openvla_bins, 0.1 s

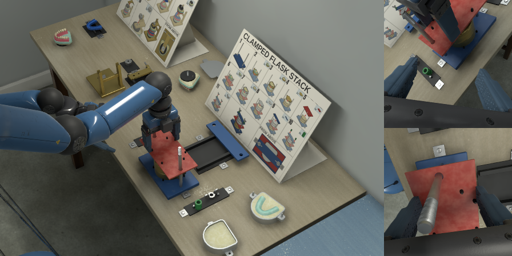R -91 38 1714, 1 70 71, 85 -38 36, 86. L -224 16 1691, 77 41 49, -36 91 -20, 94. Base. Camera 2174, -1 -70 -71

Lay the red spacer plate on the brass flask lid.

128 131 131 128 128 128 203 128 128 128 128 128 128 254 128 128 128
